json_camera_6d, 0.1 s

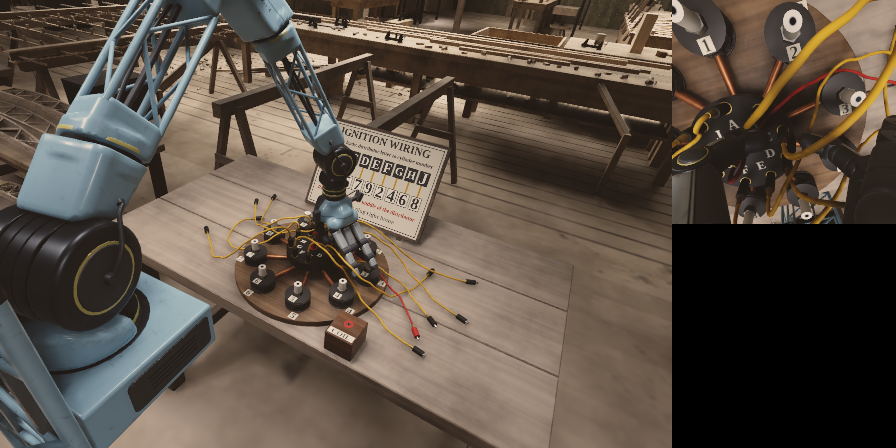R -6 72 1086, -1 82 57, 64 44 -63, 35, tips 0 -30 158, 30 124 158, 0 29 160, -30 124 158. Base. Camera 1621, 6 -82 -56
{"arm": {"position": [-0.006, 0.072, 1.086], "rotation": [0.767, -0.363, 0.530, 0.642, 0.443, -0.625], "gripper": 0.035, "thumb": [0.000, -0.030, 0.158], "index": [0.030, 0.124, 0.158], "middle": [0.000, 0.029, 0.160], "ring": [-0.030, 0.124, 0.158]}, "base": [0.000, 0.000, 0.000]}

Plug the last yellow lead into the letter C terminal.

{"arm": {"position": [-0.013, 0.066, 1.074], "rotation": [0.766, -0.364, 0.530, 0.643, 0.442, -0.626], "gripper": 0.034, "thumb": [0.000, -0.030, 0.159], "index": [0.030, 0.125, 0.157], "middle": [0.000, 0.027, 0.161], "ring": [-0.030, 0.126, 0.155]}, "base": [0.000, 0.000, 0.000]}
